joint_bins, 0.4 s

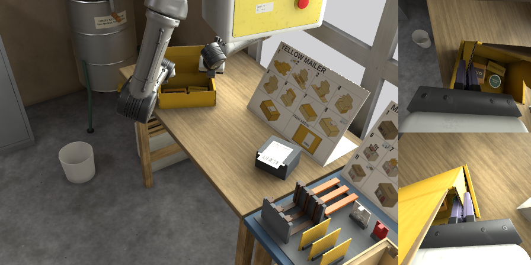R joints 40 11 -105 95 2 -95 124, 352 4 142, 60 -19 -78, -38 -92 -6, 2. L joints -11 25 -28 104 -8 -35 37, 405 194 140, 75 -17 -64, -18 -98 6, 2. Torso joints 611. Base. Camera -988 567 1059, 71 -27 -65, -35 -93 1

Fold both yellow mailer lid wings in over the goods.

121 116 109 110 100 114 141 1 116 120 140 108 103 186 129 0 128 128 128 128
